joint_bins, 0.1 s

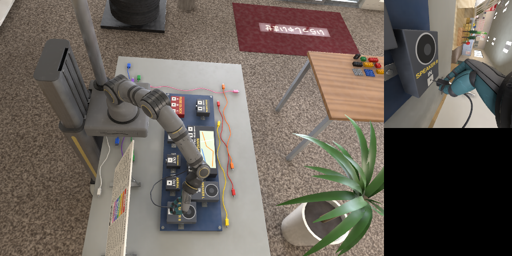R joints 45 53 3 81 109 -62 -113, 300 -448 91, -70 -11 -71, 16 -99 -1, 3, tips 14 28 104, 13 49 106, 6 38 53. Torso joints 578. Base. Camera 258 -711 1184, 10 51 -85, 99 -2 11

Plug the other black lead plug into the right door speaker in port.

128 129 128 128 128 128 129 0 128 128 128 128 128 128 128 128 128 128 128 128 128
